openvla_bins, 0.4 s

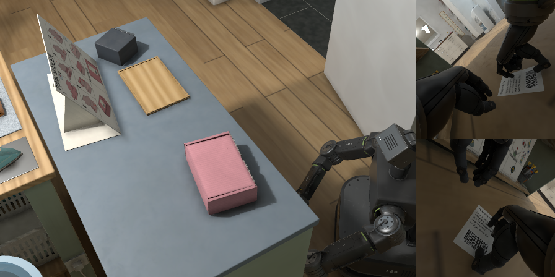R 321 390 2412, -2 64 76, -95 -25 19, 29, tips 13 11 91, 13 68 92, 5 37 63, -8 34 55, -18 33 50. L 253 410 2333, -4 41 91, 29 88 -38, 9, tips 13 -28 105, 18 -50 105, 3 -49 106, -10 -50 102, -23 -52 92. Base. Camera 2089, -5 -66 -75

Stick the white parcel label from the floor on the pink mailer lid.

134 135 132 126 128 128 91 128 128 128 128 128 128 128 128 128 128 128 128 128 128 128 128 128 128 128 128 128 28 128 128 128 128 128 128 128 128 128 128 128 128 128 128 128 128 128 128
